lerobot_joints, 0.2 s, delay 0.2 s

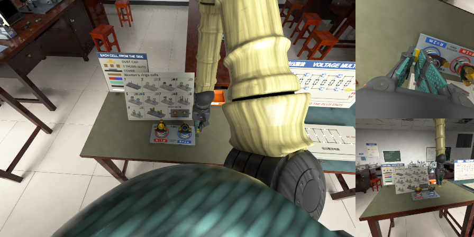R joints 132 23 -20 136 -3 8 15, 413 -425 118, -1 0 -100, 67 75 0, 11. Torso joints 807. Base. Head -38 54. Camera 109 -46 832, 47 -36 -81, -62 -79 0
{"j1.pos": 131.7, "j2.pos": 23.1, "j3.pos": -20.1, "j4.pos": 136.2, "j5.pos": -3.2, "j6.pos": 8.3, "j7.pos": 14.6, "grip.pos": 10, "t1.pos": 807.2, "forward.pos": 0.0, "left.pos": 0.0, "turn_left.pos": 0.0, "pan.pos": -38.0, "tilt.pos": 53.7}

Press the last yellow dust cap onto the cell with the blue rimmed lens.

{"j1.pos": 131.5, "j2.pos": 17.4, "j3.pos": -14.7, "j4.pos": 132.2, "j5.pos": 1.0, "j6.pos": 2.7, "j7.pos": 18.1, "grip.pos": 1, "t1.pos": 807.2, "forward.pos": 0.0, "left.pos": 0.0, "turn_left.pos": 0.0, "pan.pos": -38.0, "tilt.pos": 53.6}
